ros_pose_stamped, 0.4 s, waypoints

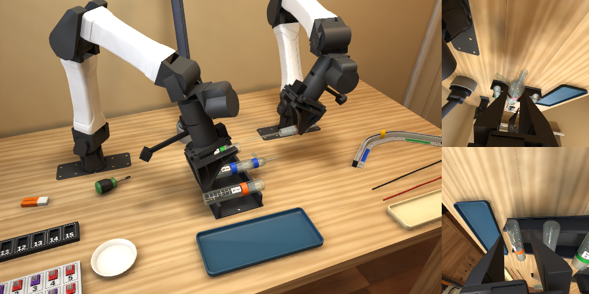R 312 -50 82, 24 24 -94, -96 -6 -26, 50. L 205 249 105, 0 -50 -87, 100 5 -3, 25. Camera 895 -179 617, -77 23 -59, 29 96 -1
right_pose: {position: {x: 0.3118, y: -0.0502, z: 0.0819}, orientation: {x: -0.727, y: 0.665, z: -0.008, w: 0.171}}
right_gripper: {position: 0.0501}
left_pose: {position: {x: 0.2052, y: 0.2494, z: 0.1045}, orientation: {x: 0.663, y: 0.702, z: -0.188, w: 0.178}}
left_gripper: {position: 0.0248}

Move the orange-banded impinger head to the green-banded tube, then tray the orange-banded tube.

right_pose: {position: {x: 0.2356, y: -0.0493, z: 0.1025}, orientation: {x: -0.729, y: 0.662, z: -0.009, w: 0.171}}
right_gripper: {position: 0.0499}
left_gripper: {position: 0.0148}
